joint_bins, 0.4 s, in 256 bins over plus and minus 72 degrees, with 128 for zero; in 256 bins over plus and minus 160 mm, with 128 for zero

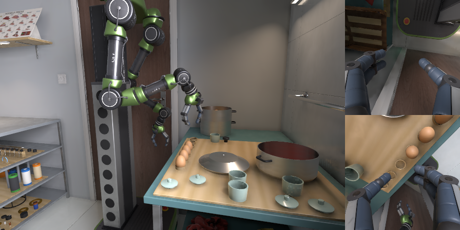R joints -18 -16 128 16 -78 156, 377 -95 955, -3 -2 -100, -73 -69 3, 44, tips 0 -31 145, 12 30 147, -12 30 147. L joints -1 -40 101 1 -92 1, 107 219 711, 15 0 -99, -99 0 -15, 64, tips 0 41 145, 12 -40 146, -12 -40 146. Torso joints 714. Base. Camera 506 -1052 1163, -23 96 -18, 97 23 -1

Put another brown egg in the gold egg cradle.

134 121 120 124 144 133 90 128 128 128 128 128 128 128 128 128 128 128 128 128 128 128 130 128 128 128 128 128 128 128 128 128 128 128 128 128
